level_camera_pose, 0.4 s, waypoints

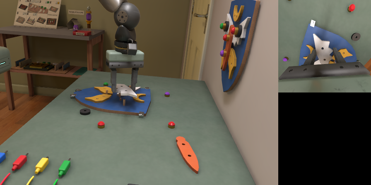R -34 267 732, -1 100 0, -94 -1 -34, 55. Camera 332, 2 36 93, 100 -6 0
R491567433499600500406499466055

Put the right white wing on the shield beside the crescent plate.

R490569431500600500404500472053
